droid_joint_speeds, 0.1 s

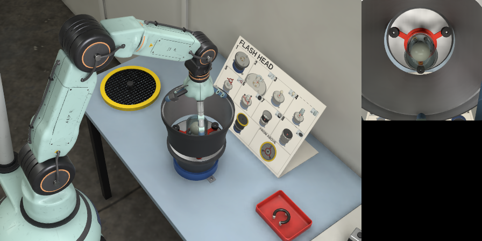R joints 2 13 102 2 56 -64, 455 -12 264, 1 2 -100, 49 87 2, 142, tips 0 -104 130, 87 50 138, -88 50 137. Torso joints 271. Base. Camera -181 -851 1408, 37 55 -75, 83 -56 0

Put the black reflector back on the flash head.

[-0.01, 0.04, 0.02, 0.00, -0.06, 0.01, 0.00, 0.000, 0.000, 0.000, 0.000, 0.000, 0.000, 0.000, 0.000, 0.000, 0.000, 0.000, 0.000, 0.00]
